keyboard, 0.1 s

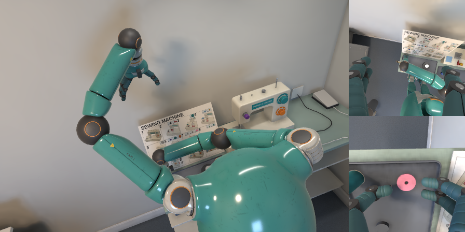R -220 1115 742, -1 100 4, -33 -4 94, 47, tips 0 -33 130, 12 32 130, -12 31 130. L -228 535 797, -14 96 24, 90 2 43, 126, tips 0 75 145, 12 -74 147, -12 -74 147. Base. Camera 1136, -11 65 75, 99 17 0

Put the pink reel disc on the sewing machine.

R> f4
